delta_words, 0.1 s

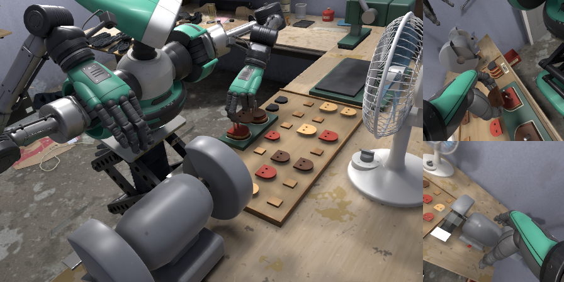R -196 346 557, -1 100 0, 79 1 -62, 96, tips 15 -12 123, 21 106 124, 4 106 125, -13 107 122, -28 104 102. L 29 533 895, -1 100 -2, 62 2 79, 47, tips 15 -14 124, 24 -75 125, 7 -76 125, -9 -40 59, -21 -40 54. Base. Camera 637, -6 57 82, 99 11 0

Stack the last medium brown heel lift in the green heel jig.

R down 1 near 1 L left 2 up 1 away 2 tipaway 0 close 14t501485498i499509498m500507498r499499498l500499498 B500500500
